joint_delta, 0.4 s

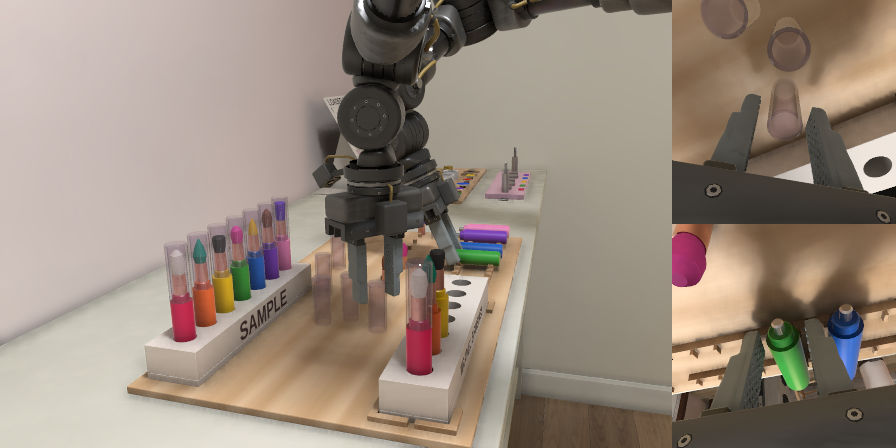R joints 89 36 -121 97 -67 19 -22, 412 -295 34, -42 7 -91, -17 -99 0, 33. L joints 95 -11 -122 77 -59 12 130, 507 -37 64, 0 0 -100, -77 -64 0, 36. Torso joints 780. Base. Camera 424 650 315, 18 -95 -24, -98 -18 -4

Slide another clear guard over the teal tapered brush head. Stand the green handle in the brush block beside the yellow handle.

R502501500502499500501482 L504498495502507503504485 T498 B500500500
